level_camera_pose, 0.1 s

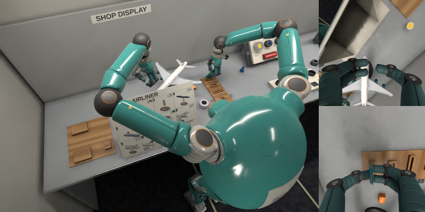R 315 875 917, 0 100 0, 35 0 -94, 0, tips 0 -9 129, 12 8 130, -12 8 130. L -85 688 668, 0 100 0, -82 0 57, 14, tips 0 16 129, 12 -15 130, -12 -15 130. Base. Camera 930, -3 80 60, 100 3 0
R579719479500600500535500406000t500500500i500500500m500500500 L479672417500600500418500557014t500500500i500500500m500500500 B500500500

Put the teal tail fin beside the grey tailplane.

R579716479500600500535500406000t500511493i500491494m500491495
